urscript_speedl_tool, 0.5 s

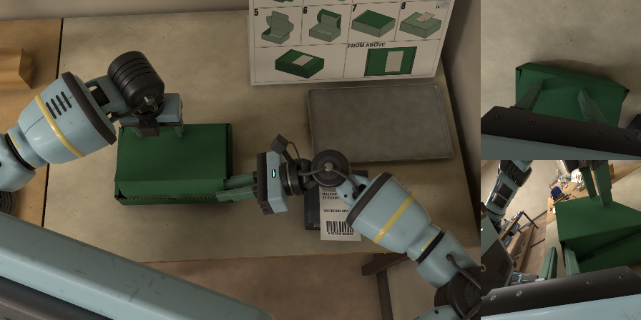R -45 886 250, -95 29 -9, 1 31 95, 15. L -175 882 374, 1 100 1, 100 -1 0, 70. Base. Camera 978, -1 94 33, 100 1 0

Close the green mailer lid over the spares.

speedl(in_tool([0.001, -0.002, -0.008, 0.01, 0.00, 0.00]), a=5) # right
rq_move(235) # right
speedl(in_tool([0.000, 0.000, 0.000, 0.00, 0.00, 0.00]), a=5) # left
rq_move(92) # left
set_base([0.000, 0.000, 0.000])
